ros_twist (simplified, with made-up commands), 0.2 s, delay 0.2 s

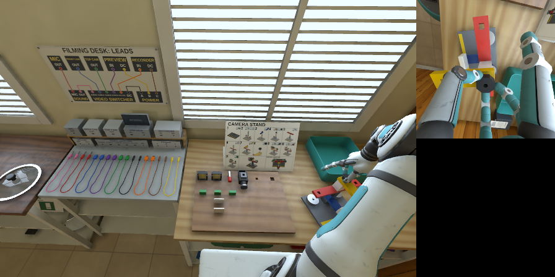R 495 -417 1019, -1 1 -100, 74 -68 -1, 31, tips 0 -23 146, 94 -30 144, 14 19 146, -14 19 146, -95 -31 143. Base. Camera 23 187 1720, 70 3 -71, 4 -100 0

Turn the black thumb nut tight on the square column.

twist: {linear: {x: 0.001, y: -0.002, z: -0.001}, angular: {x: -0.01, y: -0.02, z: -1.95}}
gripper: {position: 0.016}
thumb: {thumb_x: 0.000, thumb_y: 0.000, thumb_z: 0.000}
index: {index_x: 0.000, index_y: 0.000, index_z: 0.000}
middle: {middle_x: 0.000, middle_y: 0.000, middle_z: 0.000}
ring: {ring_x: 0.000, ring_y: 0.000, ring_z: 0.000}
little: {little_x: 0.010, little_y: 0.004, little_z: 0.003}
cmd_vel: {linear: {x: 0.000, y: 0.000}, angular: {z: 0.00}}
